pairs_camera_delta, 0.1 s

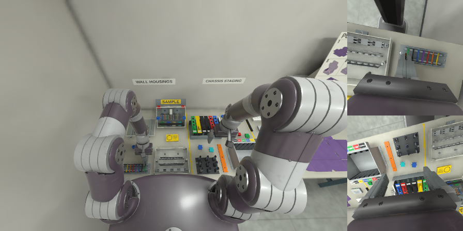R 237 129 652, 0 62 78, -100 0 0, 94. L -169 277 756, -1 90 45, -100 1 -2, 4. Base. Head 0 52. Camera 846, 0 -62 -78

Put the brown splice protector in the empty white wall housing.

R: position x=+0 y=+0 z=+0 rotation rx=+0.1 ry=-0.1 rz=+0.0 | L: position x=+48 y=-10 z=+1 rotation rx=+0.0 ry=+0.4 rz=-0.7 grip=-4 | base forward=+0 left=+0 turn_left=+0.0
